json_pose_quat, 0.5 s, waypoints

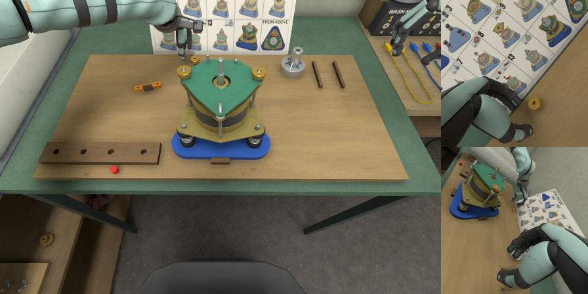R 495 -306 1023, 0 1 -100, 58 81 1, 29, tips 12 18 105, 20 60 105, 6 60 105. L 707 95 872, -1 0 -100, -99 11 1, 33, tips 13 -16 104, 20 -62 105, 5 -62 105. Base. Head 0 46. Camera 203 -2 1239, 49 0 -87, 0 -100 0
{"right": {"position": [0.495, -0.306, 1.023], "rotation": [0.001, -0.307, -0.952, -0.005], "gripper": 0.029, "thumb": [0.012, 0.018, 0.105], "index": [0.020, 0.060, 0.105], "middle": [0.006, 0.060, 0.105]}, "left": {"position": [0.707, 0.095, 0.872], "rotation": [0.004, 0.668, -0.744, -0.006], "gripper": 0.033, "thumb": [0.013, -0.016, 0.104], "index": [0.020, -0.062, 0.105], "middle": [0.005, -0.062, 0.105]}, "base": [0.000, 0.000, 0.000], "head": [0.000, 0.799]}

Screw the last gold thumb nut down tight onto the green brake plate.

{"right": {"rotation": [0.001, -0.308, -0.951, -0.003], "middle": [0.005, 0.060, 0.105]}, "left": {"position": [0.730, 0.072, 0.856], "rotation": [-0.002, 0.703, -0.711, -0.002]}}
